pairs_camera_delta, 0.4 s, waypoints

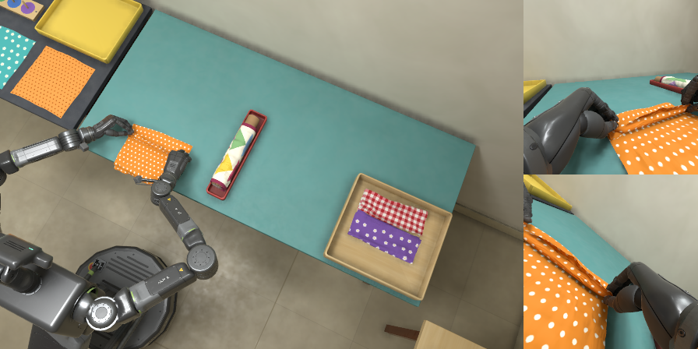R -324 -65 1682, 12 -15 98, 26 -95 -18, 0, tips 14 39 125, 20 51 126, 4 49 125, -12 47 121, -27 49 109. L -528 -173 1701, 75 22 62, -42 89 19, 0, tips 12 -41 124, 21 -50 125, 3 -49 127, -13 -47 122, -28 -49 109. Base. Camera 1626, 1 -28 -96

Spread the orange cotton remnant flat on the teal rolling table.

R: position x=+1 y=-1 z=-2 thumb thumb_x=+2 thumb_y=+16 thumb_z=-5 index index_x=-1 index_y=-9 index_z=-4 middle middle_x=+0 middle_y=-4 middle_z=-1 ring ring_x=+0 ring_y=+0 ring_z=+0 little little_x=+0 little_y=+0 little_z=+0 | L: position x=+1 y=-2 z=-4 rotation rx=-0.7 ry=+0.5 rz=+0.6 thumb thumb_x=+3 thumb_y=-14 thumb_z=-5 index index_x=+0 index_y=+8 index_z=-4 middle middle_x=+1 middle_y=+6 middle_z=-3 ring ring_x=+0 ring_y=+0 ring_z=+0 little little_x=+0 little_y=+0 little_z=+0 | base forward=+0 left=+0 turn_left=+0.0
